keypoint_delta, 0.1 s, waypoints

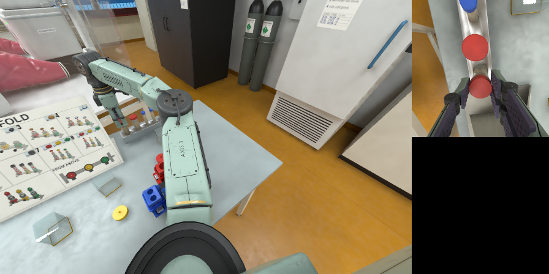R -389 427 519, 0 100 0, 51 0 -86, 31. Base. Head -17 46. Camera 549, 0 72 70, 100 0 0

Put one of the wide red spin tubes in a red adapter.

R500468500515501475485501526 B500500500 E500500
